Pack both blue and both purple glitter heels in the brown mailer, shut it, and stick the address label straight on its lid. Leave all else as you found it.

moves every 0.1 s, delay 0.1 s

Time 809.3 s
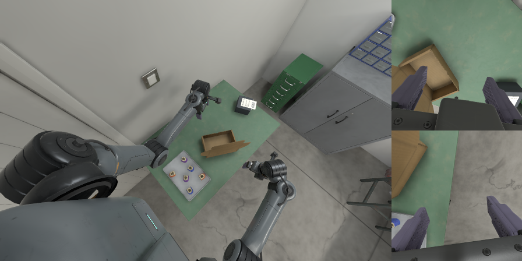C567 R579702277497600509588507453094e537644199 L512690364508600503542494591094e458644287

hold
B501498502
B504493509
B507486517
B511479526
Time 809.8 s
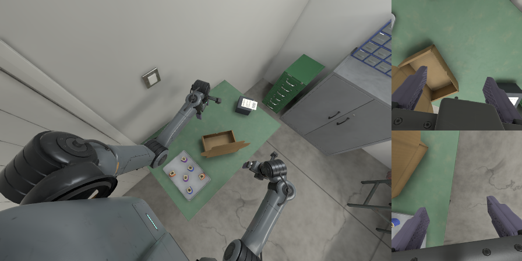C567 R576704276497600509588507453094e533646197 L509691363508600503542494591094e455645286

B515472535
B519466543
B522461549
B525456555
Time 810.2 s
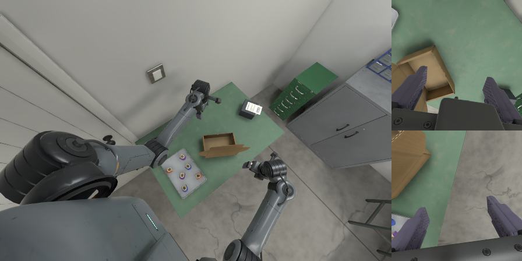C568 R581706278497600509588507454094e538648199 L513693364509600503541494591094e459648288

B528451562
B530447567
B532445570
B534442573
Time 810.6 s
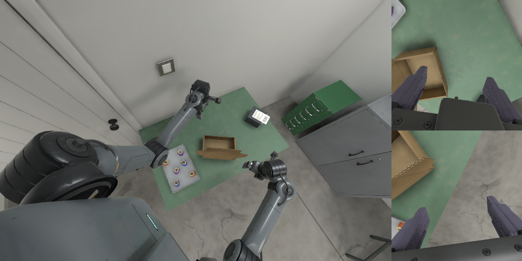C567 R580704278497600509589507454094e536646199 L512691363509600503540493591094e458646287

B535441576
B536440578
B536440577
B535440576
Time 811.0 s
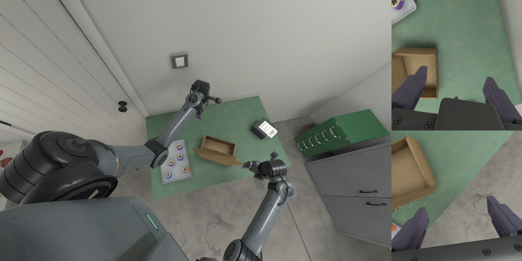C567 R584703275497600509590507456094e541645195 L514691359509600503539493592094e462645282

B534442574
B533444572
B531446569
B528450563
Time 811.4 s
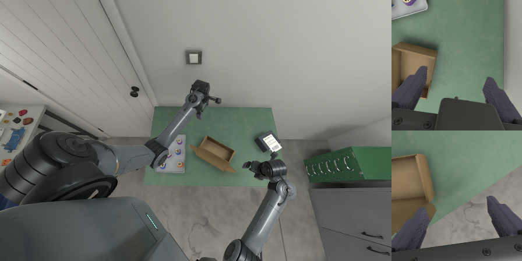C567 R578703279497600509589507455094e535645199 L509690364509600503539493592094e456645287

B526455558
B523459552
B520464545
B516470537
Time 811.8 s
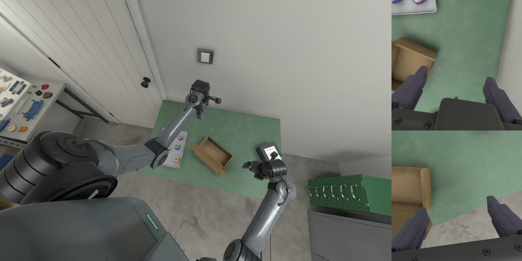C566 R578703283497600509589507455094e536645204 L510690369509600503540493591094e456645292

B512477529
B509484521
B505491512
hold
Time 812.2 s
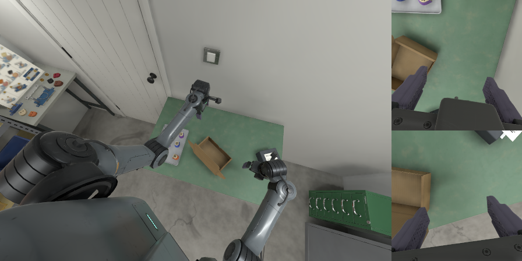C567 R580704276497600509588507454094e538646198 L512691363509600503541494591094e459646286

hold
hold
hold
hold
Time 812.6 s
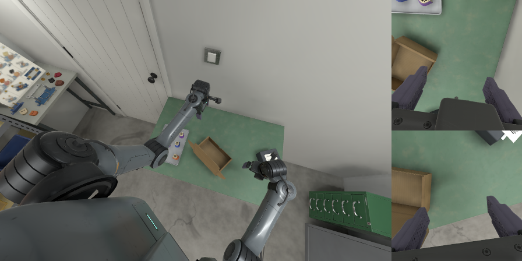C567 R580704276497600509588507453094e538646198 L513691363508600503541494591094e459646286

hold
R500501500 L500501500
R500507500e500507500 L500507500e500507500
R500515500e500515500 L500515500e500516500
R500521499e500521500 L500521499e500521500
R500521500e500521500 L500521500e500521500
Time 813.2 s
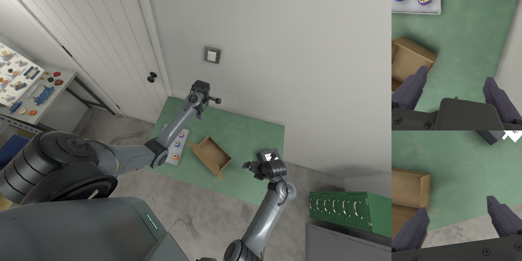C567 R577707275497600509588507453094e535649197 L510694362508600503542494591094e456649286

R500518501e499520501 L500518500e500520500
R500510501e499513501 L500510500e500513500
R500503500 L500503500
hold
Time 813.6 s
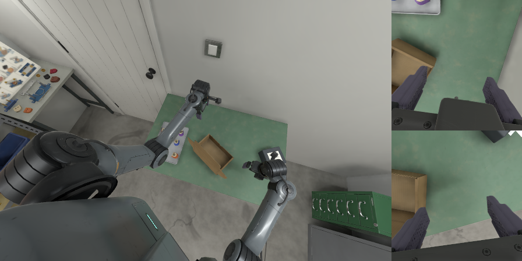C567 R579703276497600509588507453094e537646199 L512691363508600503542494591094e458646287

hold
hold
hold
L501500500500501500500
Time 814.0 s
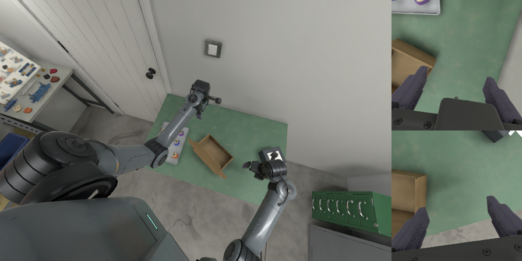C567 R579703276497600509588507453094e537645199 L513691363509600503542494591094e458645287

L505501500501506501500
L512502499503515501500
L521503497505525502500
L530504494507535503500
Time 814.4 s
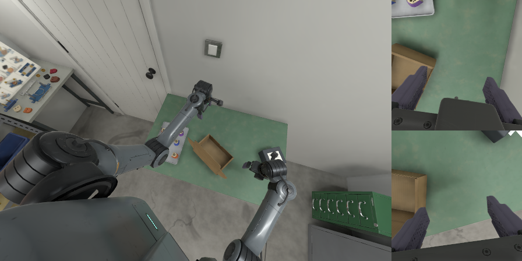C567 R579703276497600509588507453094e537645199 L516691363508600505556492583094e459645287

L538506492508545504500
L543508487509553505500
L546509481509560506500
L547513474509566507500
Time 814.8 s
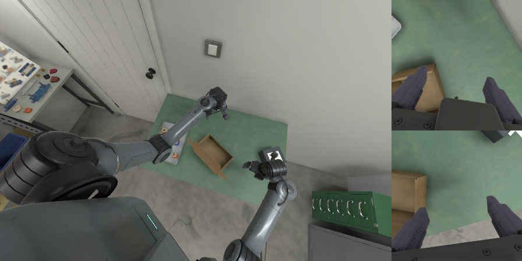C567 R579703276497600509588507453094e537645199 L533694358507599513597490523094e462643290

L545515469508569507500
L539518462507571507500
L531521457505572508500
L521524455503570509500
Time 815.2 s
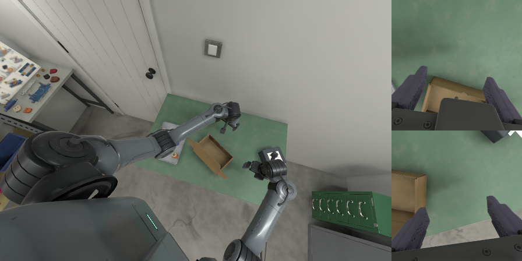C567 R579703276497600509588507453094e537645199 L552701343511598516568504426094e467639294

L511524457502566509500
L500523460500561509500
L492522465498555509500
L488518471497547508500
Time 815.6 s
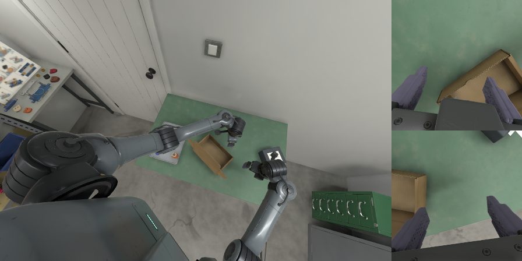C567 R579703276497600509588507453094e537645199 L555712325508599508476510403094e471636298

L486515477496538507500
L487511483496528505500
L490507489497518504500
L494503495499509502500
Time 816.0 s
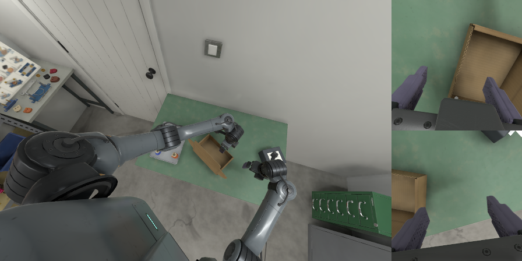C567 R579703276497600509588507453094e537645199 L549718316501600501430502428094e473634300

L499501498
hold
L500500500499500500500
hold
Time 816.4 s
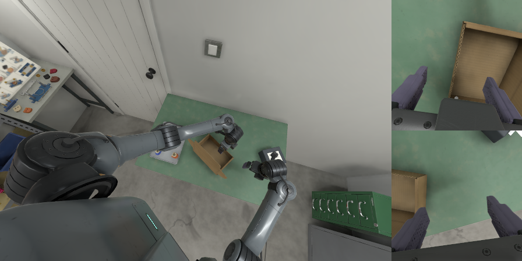C567 R579703276497600509588507453094e537645199 L548718315500600500426500432094e473634300

L500504501500500500460
L501517501500500500460
L501528500500500500460
L501532500
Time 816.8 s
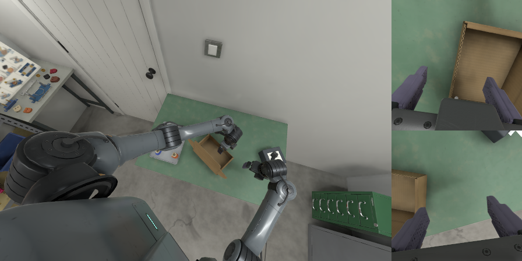C567 R579703276497600509588507453094e537645199 L549723316500600500426500432094e474633300

L500531500500500500500
L500528501500500500460
L500521501500500500460
L500510500501500500473
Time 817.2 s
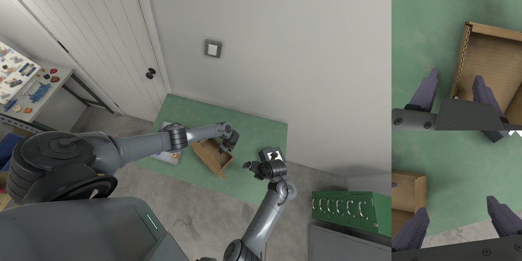C567 R579703276497600509588507453094e537645199 L549736316499600499426499433054e481630298

hold
hold
L500500500500500500461
hold
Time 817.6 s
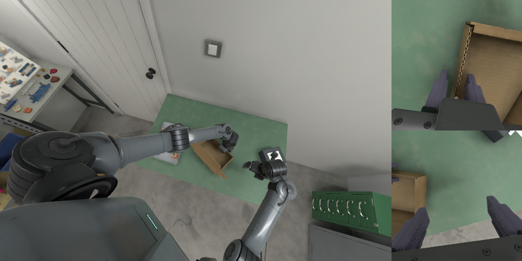C567 R579703276497600509588507453094e537645199 L549738316499600500426500433023e483630296

hold
hold
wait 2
L501501497500504499500
L502501494500509499500
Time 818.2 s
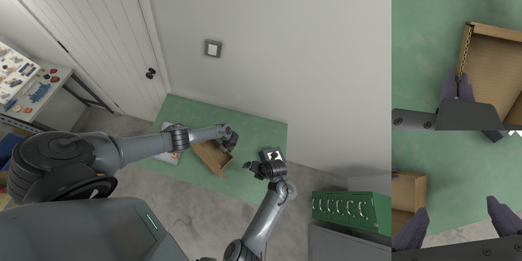C567 R579703276497600509588507453094e537645199 L549738316499600500426500432006e483630296

L502501490499515500500
L502501487499518500500
L502501485500519500500
L501501486500519500500
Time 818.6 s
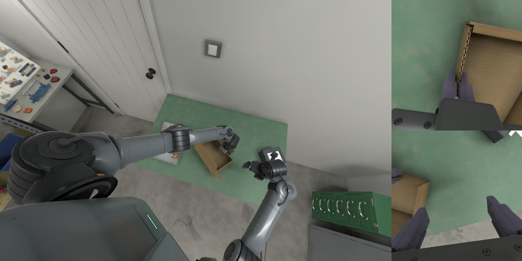C567 R579703277497600509588507453094e537645199 L550738312500600500414500448007e483630296

L500501486499519500500
L499501486499519500500
L497501486499519500500
L496501486499519500500
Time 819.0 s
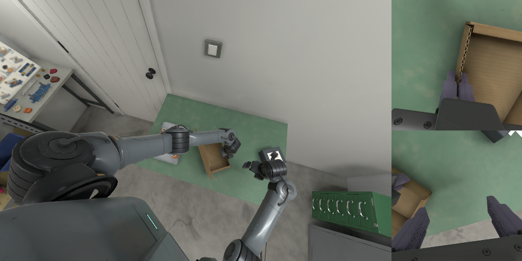C567 R579703276497600509588507453094e537645199 L550738306500600500403500475007e483630295

L496501486500519500500
L495501487500520500500
L494501489500519500500
L493501489499519500500
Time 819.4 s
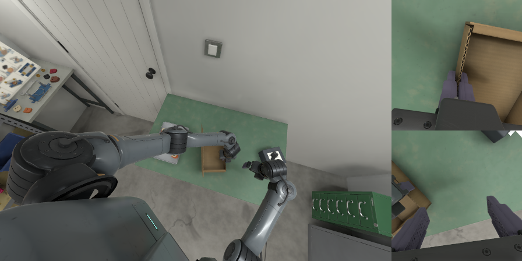C567 R579703276497600509588507453094e537645199 L548738300500600500400500504007e480631296

L492501488499519500500
L491501489500519500500
L491501490500519500500
L490500491500519500500
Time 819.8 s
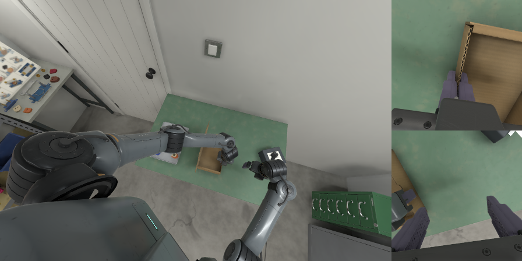C567 R579703276497600509588507453094e537645199 L545738295500600500405500532007e477633298

L489500491500519500500
L490500492500519500500
L489500493500519500500
L489500494500519500500
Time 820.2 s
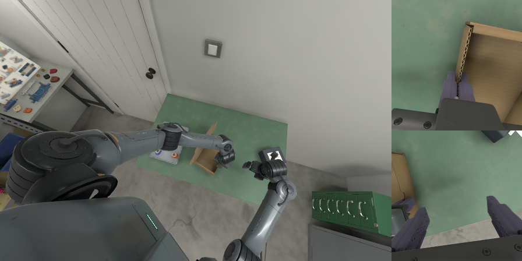C567 R579703276497600509588507453094e537645199 L541738292500600500419500558007e473633301

L488500496500519500500
L488500496500519500500
L487500497500519500500
L488500498500519500500
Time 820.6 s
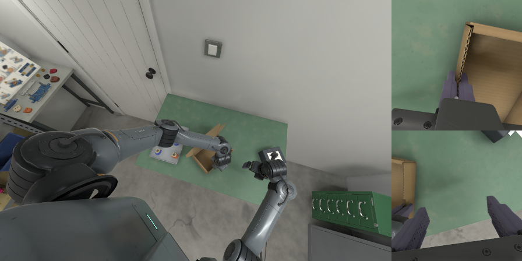C567 R579703276497600509588507453094e537645199 L535738289501600500439500579006e470633305

L488500499500518500500
L487501500500518501500
L486501501500519501500
L487501501500519500500
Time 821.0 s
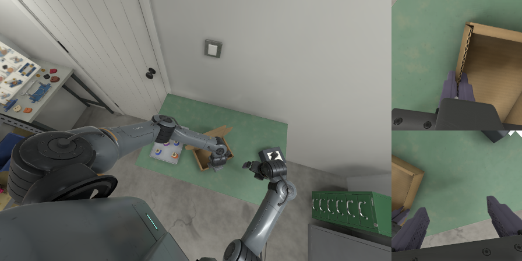C567 R579703276497600509588507453094e537645199 L530738289500600500464500593007e467631309

L487500502500519500500
L487500503500519500500
L487501504500519500500
L488501506500519500500
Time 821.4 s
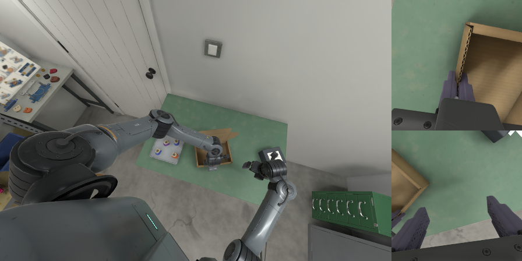C567 R579703276497600509588507453094e537645199 L524738290501600500492500600007e464629313

L488501506500518500500
L488501506500518501500
L490501506500515501500
L493501504500511500523
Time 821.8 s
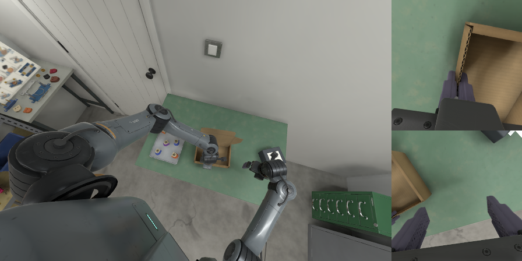C567 R579703276497600509588507453094e537645199 L519738292501600500520500598007e462626318

L496501502500506500500
hold
hold
hold
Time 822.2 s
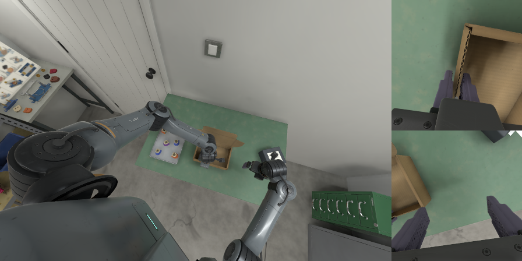C567 R579703276497600509588507453094e537645199 L517738293500600500531500595023e461625319

hold
hold
hold
L500486500500500500520
L500472501
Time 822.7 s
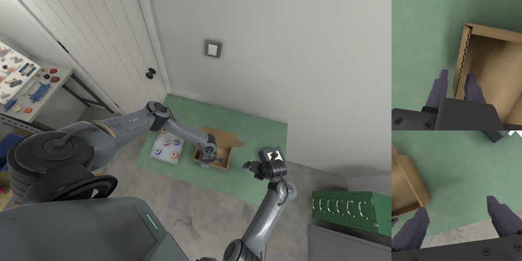C567 R579703276497600509588507453094e537645199 L517738293500600500530500595030e461625319

L497462503500497500500
L491461504500493501523
L486471508499487501500
L481486511499483501500
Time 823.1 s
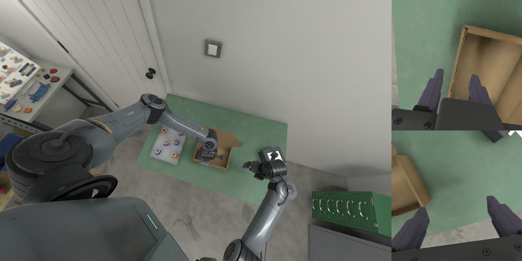C567 R579703276497600509588507453094e537645199 L516723294500600500526500597051e457620325

L477495511499481501500
L477497511499481501500
L479498512500481501500
L479498512500481501500
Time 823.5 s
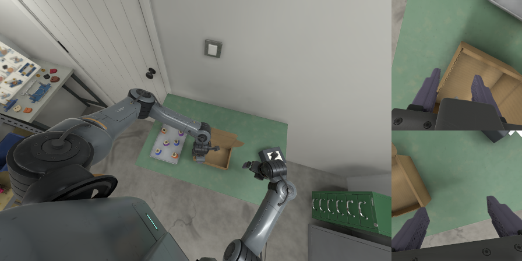C567 R579703276497600509588507453094e537645199 L507719299500600498499502600053e446618329

L478498511499482501500
L479498512499482501500
L480498513499481501500
L481498514500481501500
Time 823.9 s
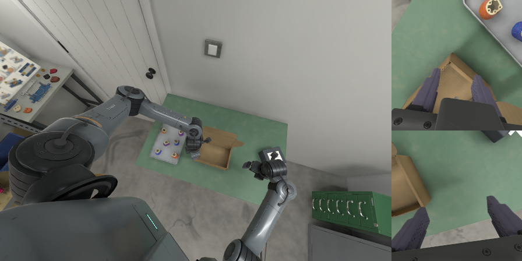C567 R579703277497600509588507453094e537645199 L497718304499600497471502596053e436616331

L482499515500481501500
L484500515499481501500
L485501517499482501500
L485501518499482501500
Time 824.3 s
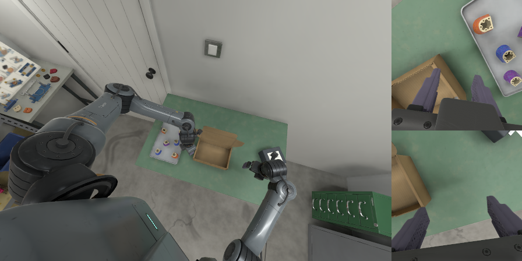C567 R579703276497600509588507453094e537645199 L490717311498600496444502583053e428613332

L487502519500481501500
L489502520500481500500
L490503521499482500500
L490504523499482501500
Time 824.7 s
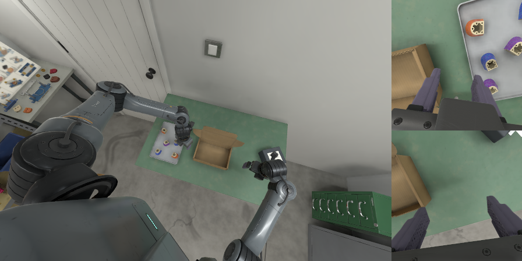C567 R579703276497600509588507453094e537645199 L484718319499600495423502564053e421611332

L492504524500481501500
L493504523500481501500
L493505524499482501500
L493505525499482501500
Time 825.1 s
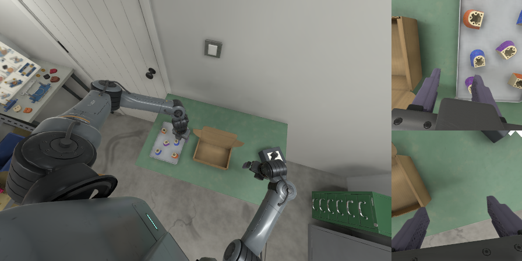C567 R579703276497600509588507453094e537645199 L480720329499600493408502539053e419610332

L494505525500481501500
L493505524500481501500
L493505524500482501500
L494506524500483501500
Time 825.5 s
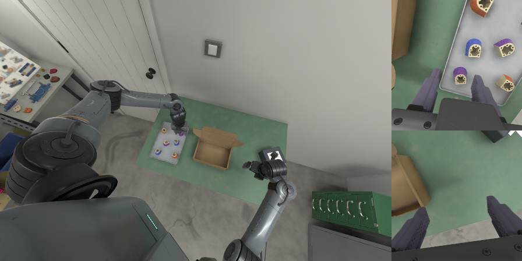C567 R579703276497600509588507453094e537645199 L477722340500600492401501512053e418610332

L496510518500487500500
L497514510500491500500
L498511504
hold
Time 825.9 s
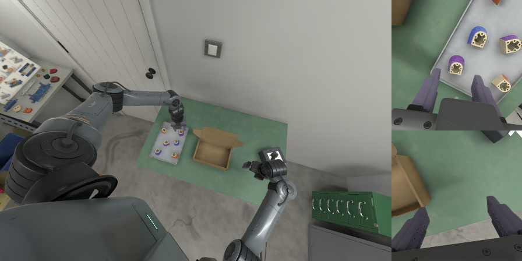C567 R579703276497600509588507453094e537645199 L475726348500600491400500491053e420612331

hold
hold
L500508499
L500516499
